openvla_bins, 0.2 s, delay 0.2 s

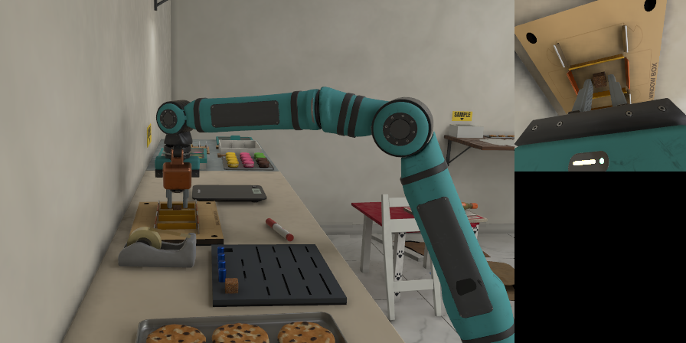R -208 82 1354, -3 98 21, 99 0 15, 29. Base. Camera 404, 3 -98 -20

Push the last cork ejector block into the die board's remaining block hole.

139 121 96 128 130 128 83 128 128 128
